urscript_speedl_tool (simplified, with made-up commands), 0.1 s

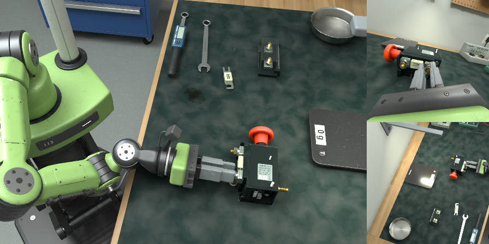R 102 712 390, 98 8 -15, -11 -39 -91, 16. Camera 1672, 0 80 59, 100 0 0

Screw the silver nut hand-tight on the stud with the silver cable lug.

speedl(in_tool([0.000, 0.004, 0.000, 0.02, 0.01, 0.86]), a=5)
rq_move(255)
